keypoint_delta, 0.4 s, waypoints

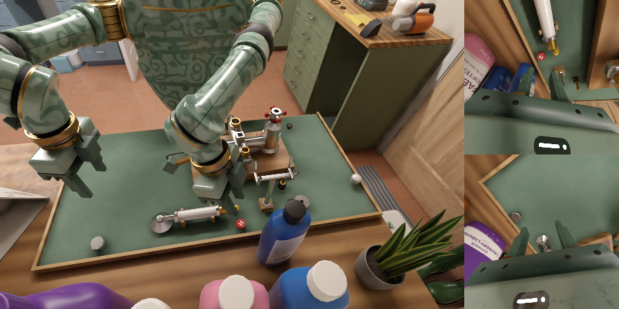R -271 402 270, 1 100 0, 7 0 100, 54. L 19 442 244, 33 94 -11, 34 -1 94, 32. Base. Camera 1440, 2 76 65, 100 -3 0

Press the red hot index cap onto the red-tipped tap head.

R500500500 L513536494506497490501496492 B500500500
